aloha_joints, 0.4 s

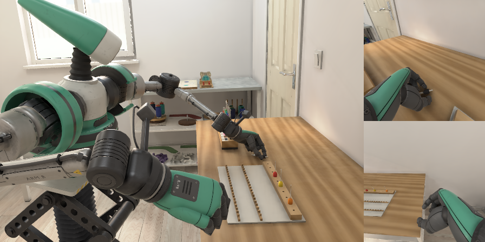R joints -32 87 51 98 118 -57 13, 512 -388 211, 2 60 -80, 100 -3 -1, 13, tips 15 27 124, 15 67 126, 6 44 74, -10 41 66, -21 39 60. L joints 87 67 -99 104 25 -62 143, 608 358 15, 55 -22 -81, -37 -93 0, 11, tips 15 -28 125, 15 -65 126, 7 -44 74, -10 -40 66, -21 -39 60. Torso joints 201. Base. Camera 603 -880 522, -24 93 -28, 97 24 -5
[1.517, 1.178, -1.735, 1.818, 0.444, -1.077, 2.497, 0.11, 0.015, -0.028, 0.125, 0.015, -0.065, 0.126, 0.007, -0.044, 0.074, -0.010, -0.040, 0.066, -0.021, -0.039, 0.060, -0.567, 1.516, 0.896, 1.706, 2.052, -0.992, 0.235, 0.14, 0.015, 0.027, 0.124, 0.015, 0.067, 0.126, 0.006, 0.044, 0.074, -0.010, 0.041, 0.066, -0.021, 0.039, 0.060, 0.201, 0.000, 0.000, 0.000]

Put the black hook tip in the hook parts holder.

[1.515, 1.176, -1.736, 1.814, 0.442, -1.076, 2.498, 0.00, 0.015, -0.038, 0.125, 0.017, -0.056, 0.126, 0.007, -0.043, 0.074, -0.010, -0.040, 0.065, -0.022, -0.039, 0.059, -0.567, 1.517, 0.896, 1.706, 2.052, -0.991, 0.235, 0.14, 0.015, 0.027, 0.124, 0.015, 0.066, 0.125, 0.006, 0.044, 0.074, -0.010, 0.041, 0.066, -0.021, 0.039, 0.060, 0.201, 0.000, 0.000, 0.000]
